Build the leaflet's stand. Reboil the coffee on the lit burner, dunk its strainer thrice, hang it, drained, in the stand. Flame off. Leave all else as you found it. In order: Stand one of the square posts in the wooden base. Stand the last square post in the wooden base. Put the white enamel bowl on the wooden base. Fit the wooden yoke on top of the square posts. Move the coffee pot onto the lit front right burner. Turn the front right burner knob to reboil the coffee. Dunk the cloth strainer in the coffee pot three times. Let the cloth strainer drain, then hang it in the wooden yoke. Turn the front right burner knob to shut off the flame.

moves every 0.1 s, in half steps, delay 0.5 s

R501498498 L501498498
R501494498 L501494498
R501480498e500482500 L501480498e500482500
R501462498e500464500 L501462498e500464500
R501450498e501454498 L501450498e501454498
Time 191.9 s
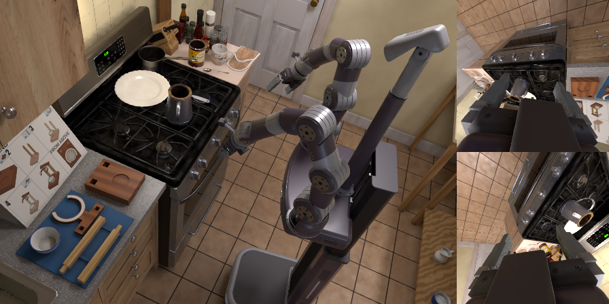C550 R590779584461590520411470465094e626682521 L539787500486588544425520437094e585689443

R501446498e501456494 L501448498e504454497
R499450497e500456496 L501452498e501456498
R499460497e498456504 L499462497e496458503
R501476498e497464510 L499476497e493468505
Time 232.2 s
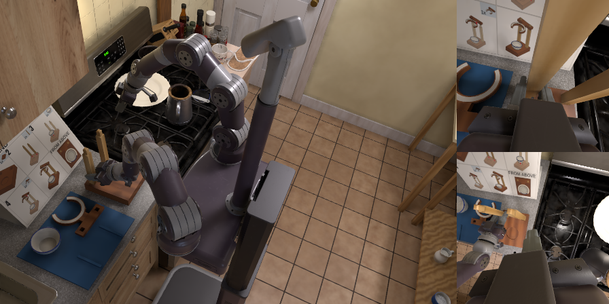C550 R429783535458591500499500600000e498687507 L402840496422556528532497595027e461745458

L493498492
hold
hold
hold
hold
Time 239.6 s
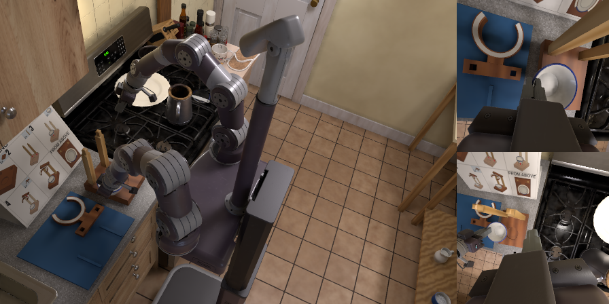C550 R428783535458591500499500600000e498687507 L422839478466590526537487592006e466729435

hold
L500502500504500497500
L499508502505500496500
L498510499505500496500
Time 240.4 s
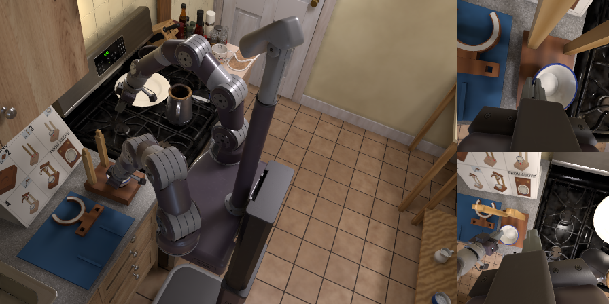C550 R428783535458591500499500600000e499687507 L426842489467590528537485592006e468732442

hold
hold
hold
L501498498500500500522
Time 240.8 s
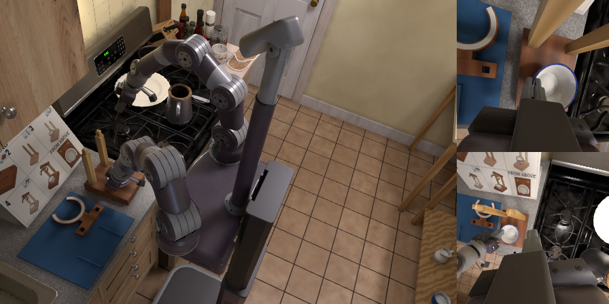C550 R428783535458591500499500600000e499687507 L426845490469590529537483591006e467736442

hold
hold
hold
L506486497
L513464493502500501500
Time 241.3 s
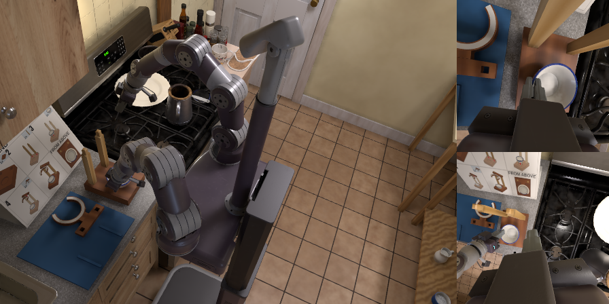C550 R428783535458591500499500600000e499687507 L426846489469590529537483591006e467736442

L512450486502494505500
L503452474503482511500
L492466468507472513500
L482482470513468514500
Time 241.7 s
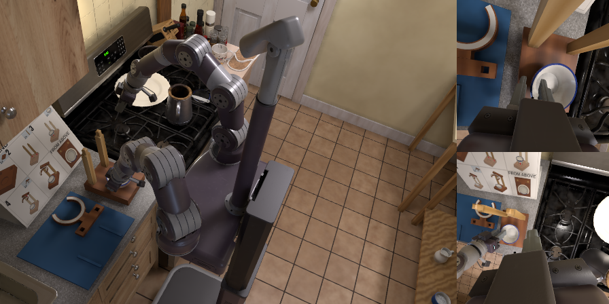C550 R428783535458591500499500600000e499687507 L426845489469590529537483591028e467735442

L477492476520470513500
L478494481527474508500
L484496484531476501500
L488496484534478496500
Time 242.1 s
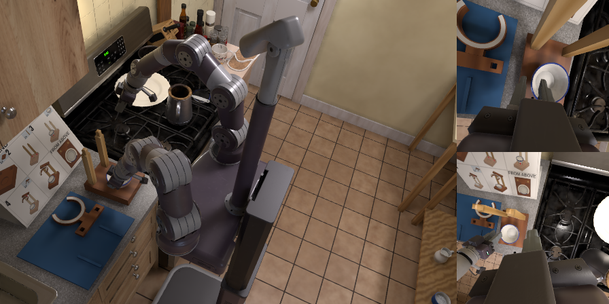C550 R428783535458591500499500600000e499687507 L427837486462588528530483594028e471730438

L492496486533480491540
L495496488531480485540
Re499502502 L493498487523480479540e479492493
Re500504500 L493500484510478474519e471482502
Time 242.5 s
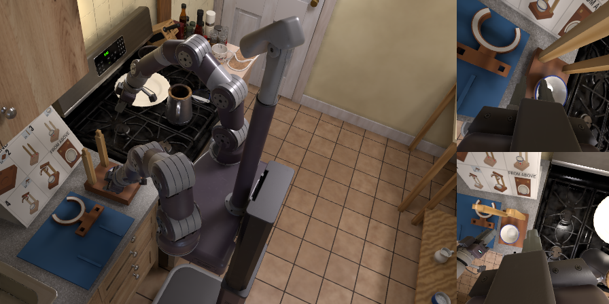C550 R428784535458591500499500600000e498687507 L423835481450580532512470595028e474730433

Re500504500 L493502480501476469500e467476509
Re500504500 L494502478497474469500e471480507
L492502477495474472500
L492502477495474472500
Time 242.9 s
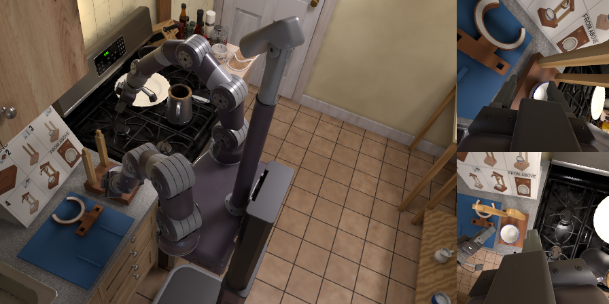C550 R428783535458591500499500600000e499687507 L420835478452577542492448585073e469729431

L493500476493474471500
L493500476493474471500
L492502477492474473500
L491500479492472473500
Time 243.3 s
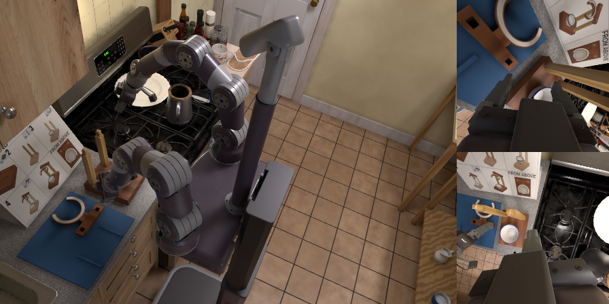C550 R428783535458591500499500600000e499688507 L418835474462586533466454582083e464725432

L492502477492472473500
L492504477491472475500
L488508475490472476500
L483516472489470478500
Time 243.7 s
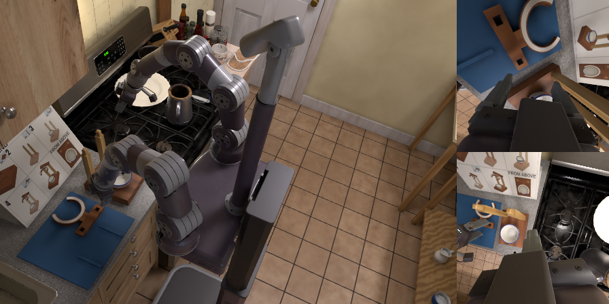C550 R428783535458591500499500600000e499688507 L417836470475594524445465576083e460724432

Re497504501 L477524471486470483500e451522514
L475528470479472488500
L475528470474476497500
L475524470474478506500
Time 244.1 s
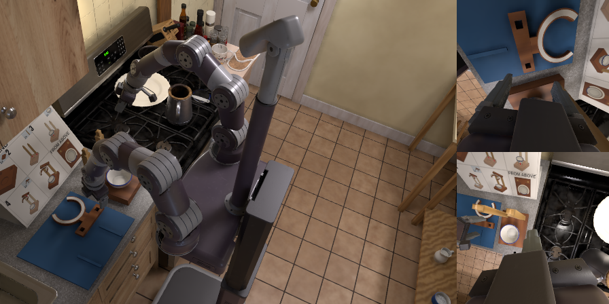C550 R428783535458591500499500600000e499688507 L414837465491599513423485562083e451724433

L480518475476482510500
L486510483481488510500
L491506491488494509500
hold
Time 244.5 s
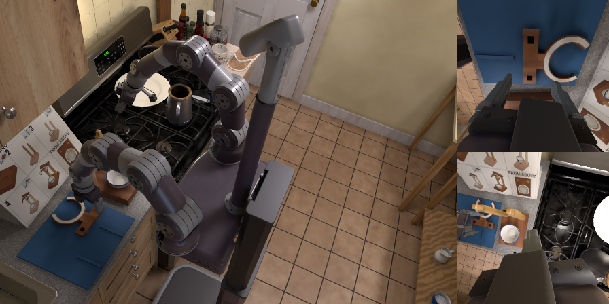C550 R428784535458591500499500600000e499688506 L409843459499600499411500545083e443730437

hold
L501498498500500500500
hold
hold
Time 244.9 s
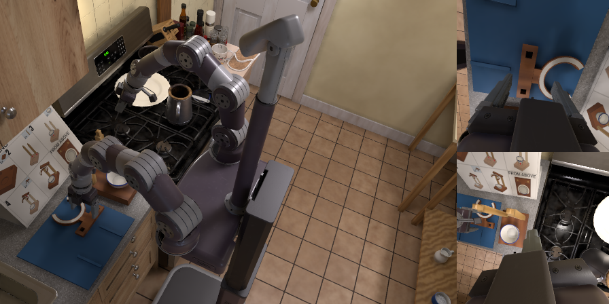C550 R428783535458591500499500600000e499688506 L405846456495599485407501536083e443735439

L501514498499500502500
L502530496496500503500
L504542497494500503500
L504544497494502503500
L505540496494502503500
L502530496
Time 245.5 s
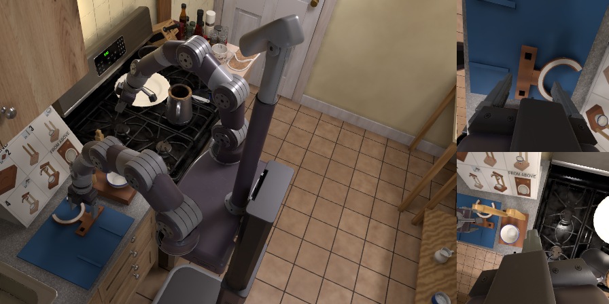C550 R428783535458591500499500600000e499688506 L405846455494598484407500536083e443737440

L502516496499500502500
hold
hold
L501496498500500500460
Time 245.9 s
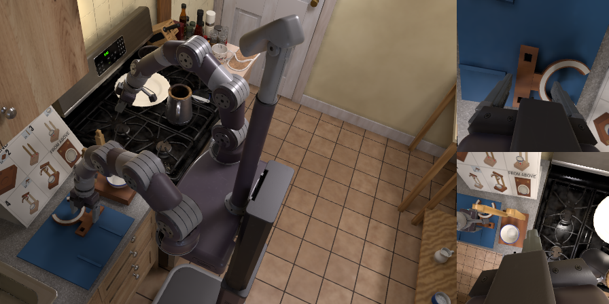C550 R428783535458591500499500600000e499688506 L405856455492597479407500536083e444746442

L501498498500500500460
L503498499500500500460
L503498499500500500490
L501498498500500500490
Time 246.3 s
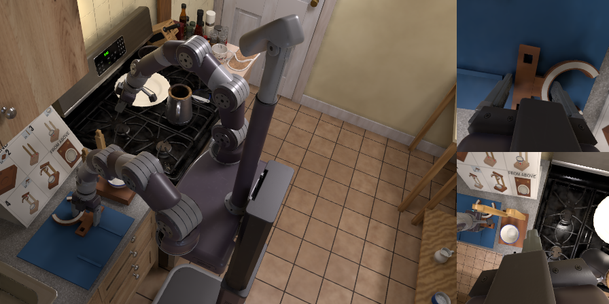C550 R428783535458591500499500600000e499688506 L405859455491597478407500536083e444748442

L501498498500500500490
hold
hold
hold
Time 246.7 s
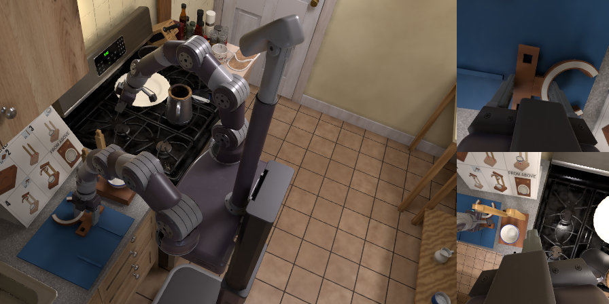C550 R428783535458591500499500600000e499688506 L405859455491597478407500536070e444748442

hold
L507476492
L514450487500504500500
L519436486500516500500
L523436483500528500500
L523444483498536499500
L521452487498538499500
L520458488498540499500
L520458488498540499500
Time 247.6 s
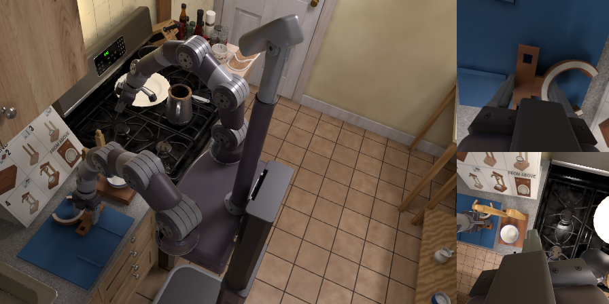C550 R428784535458591500499500600000e499688506 L406854454491597478407500537070e444743441

L522458489498540499500
L522458489498538499500
L522458489500538500500
L520458493500540500500
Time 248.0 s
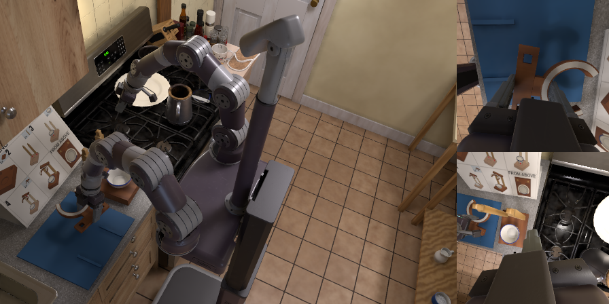C550 R428783535458591500499500600000e499688506 L411842451486597481419500558070e449729439

L521460495498540499500
L521460500498538499500
L518462505501538498500
L518462508501538498500
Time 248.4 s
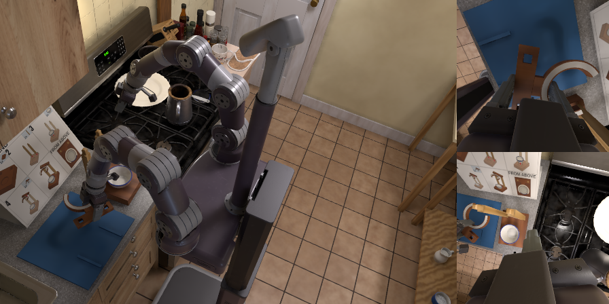C550 R428783535458591500499500600000e499688506 L415834449481597485439500579070e453719436

L518462510500538500500
L519462511500538500500
L519464511500540500500
L518464512500540500500
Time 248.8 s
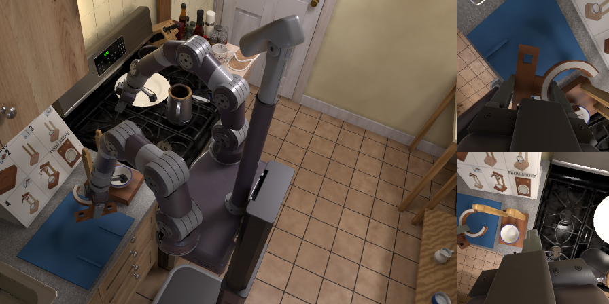C550 R428783535458591500499500600000e499688506 L419826448477597491465501594070e458710432

L518464512500538500500
L520462513500538500500
L521462512500538500500
L521464512501538498500
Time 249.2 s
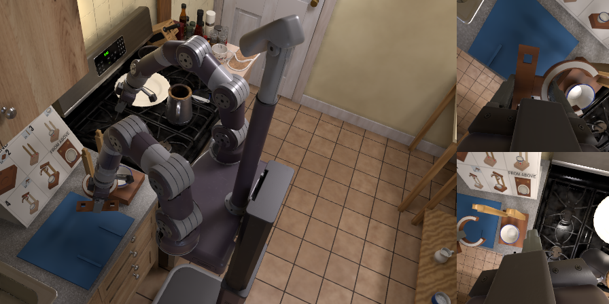C550 R428783535458591500499500600000e499688506 L424817451476597498497501600070e463700430

L518464512501540498500
L517466514500540500500
L518468517500538500500
L518472521500538500500
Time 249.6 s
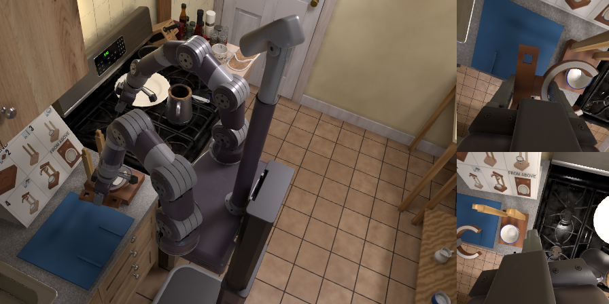C550 R428783535458591500499500600000e499688506 L427810453475597505522501597070e465694429

L515474527500540500500
L514476528500540500500
L514478533500540500500
L514480537502540501500
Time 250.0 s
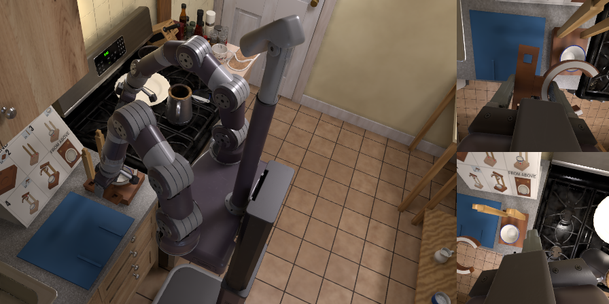C550 R428783535458591500499500600000e499688507 L431802457479597512552501585070e466684429

L514480537502540501500
L514480537500540500500
L513480539500540500500
L511482538500540500500
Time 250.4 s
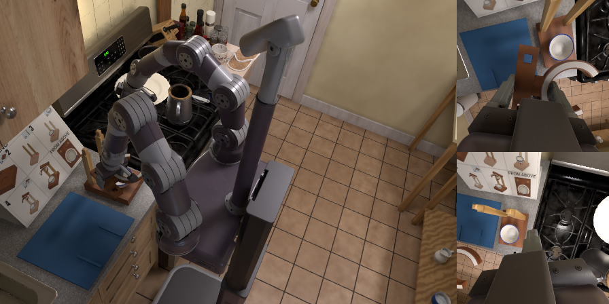C550 R428783535458591500499500600000e499688506 L434797462483597517572501570070e467680430

L512482536501540498500
L512480536503540499500
L512480536502540501500
L513482535500538500500
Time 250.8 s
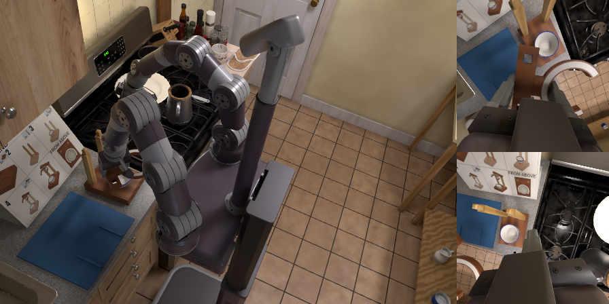C550 R428783535458591500499500600000e499688506 L437794470488597521589501546070e469680430

L515482535500538500500
L515482535500538500500
L513482535500538500500
L510482531503536499500
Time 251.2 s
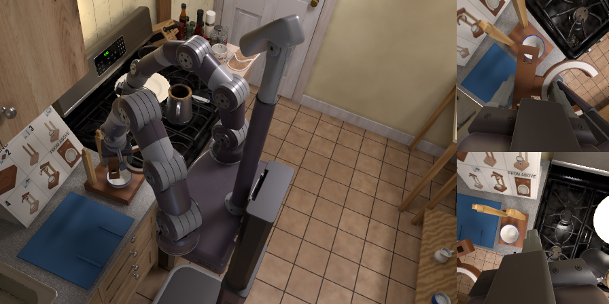C550 R428783535458591500499500600000e499688506 L439790478495597524598501518070e469680432

L508486523503528499500
L506490515500518500500
L503494506500510500500
hold
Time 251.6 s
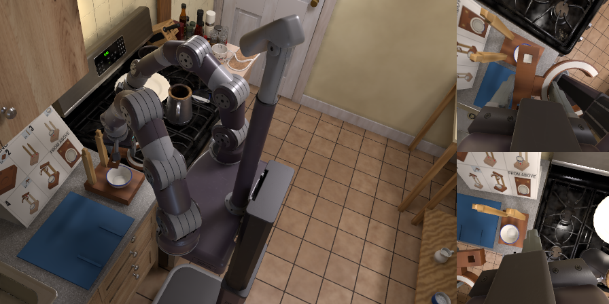C550 R428783535458591500499500600000e499688506 L441787486502597524599501489070e470681435

L502498496
hold
hold
hold
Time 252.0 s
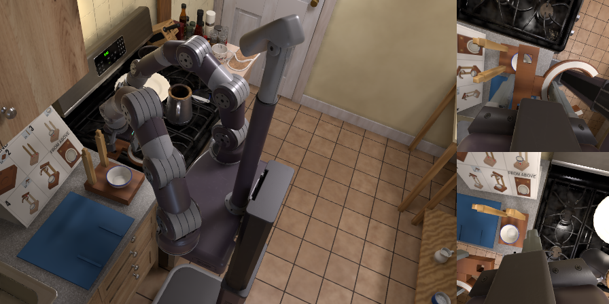C550 R428783535458591500499500600000e499688506 L443784492507597523595501469070e470683437

L484500505
L464502512503498499500
L443506521
L427508528505500498500
L416510532
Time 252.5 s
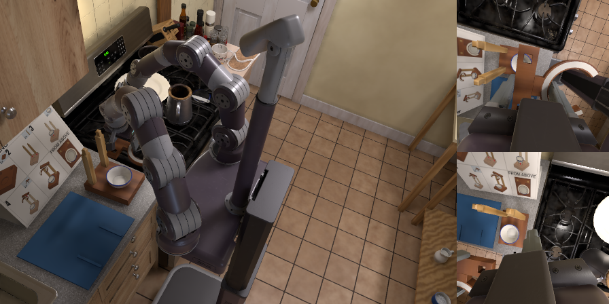C550 R428783535458591500499500600000e499688506 L443784492507597523594501467070e469683437

L415510531504498500500
L426512527504498500500
L440514522504500500500
L460520515504500500500
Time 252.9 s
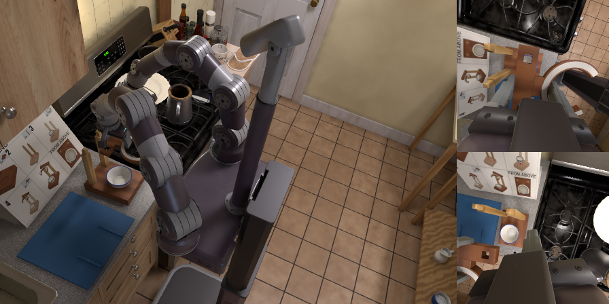C550 R428783535458591500499500600000e499688506 L432785497509597525595500467070e462689441

L476526507
L489528503
L498526499
L502520496
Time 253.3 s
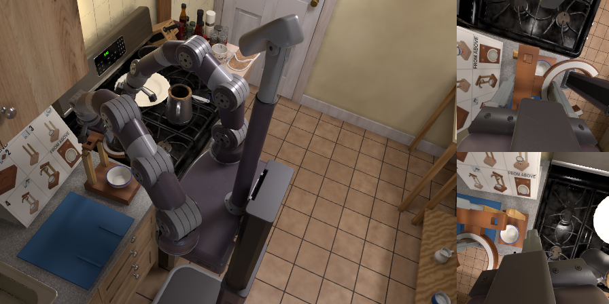C550 R428784535458591500499500600000e499688506 L417788503510596527595499468070e454698444

L501512498
L499504497
L499502497
L500500500
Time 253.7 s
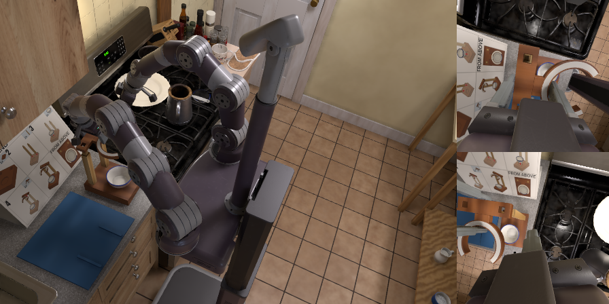C550 R428783535458591500499500600000e499688506 L412794505510596528595500468070e450705446

L502502501
L502502501497500501500
L500504500495500502500
L500504500495500502500
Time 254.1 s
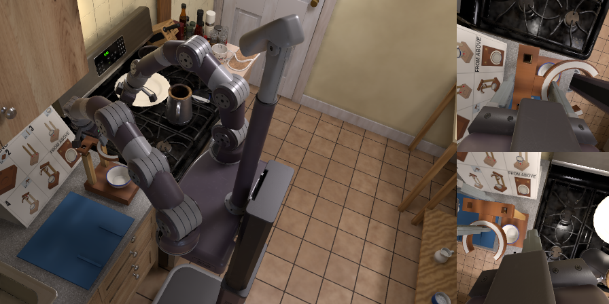C550 R428783535458591500499500600000e499688506 L412796505509596528595500468070e449707447

L500502500497500501500
hold
L501502498
hold
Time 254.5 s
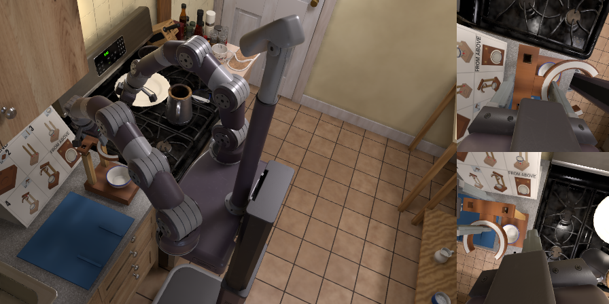C550 R428783535458591500499500600000e499688506 L412796505508596526595500468070e449708448

hold
L502508496
L502512496
L502518496
L502524496
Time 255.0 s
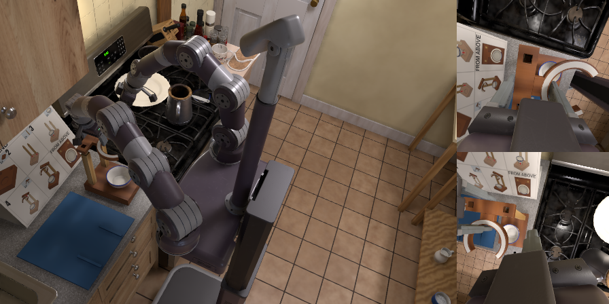C550 R428783535458591500499500600000e499688506 L411797506508597524595500468070e449709449

L502522496
L502522496
L502518496
L502516496498500499514
L502508496
